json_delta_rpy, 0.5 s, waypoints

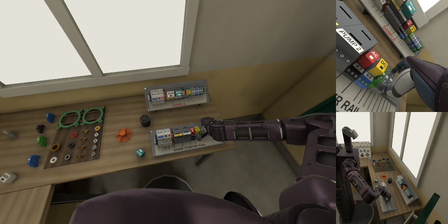R 435 -170 61, 5 -15 -99, 97 25 1, 23, tips 12 13 105, 13 60 105, 5 38 53, -9 35 47, -18 35 43. Base. Camera 122 3 664, 56 5 -83, 8 -100 0

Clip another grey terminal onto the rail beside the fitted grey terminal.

{"arm": {"position": {"x": -0.2, "y": 0.3, "z": -5.4}, "grip": 0.10, "thumb": {"thumb_x": 2.5, "thumb_y": 16.5, "thumb_z": -3.1}, "index": {"index_x": 1.8, "index_y": -15.8, "index_z": -4.0}, "middle": {"middle_x": 0.0, "middle_y": 0.0, "middle_z": -0.1}, "ring": {"ring_x": 0.0, "ring_y": 1.0, "ring_z": -1.0}, "little": {"little_x": 0.3, "little_y": 0.0, "little_z": -0.2}}, "base": {"forward": 0.0, "left": 0.1, "turn_left": 0.0}}
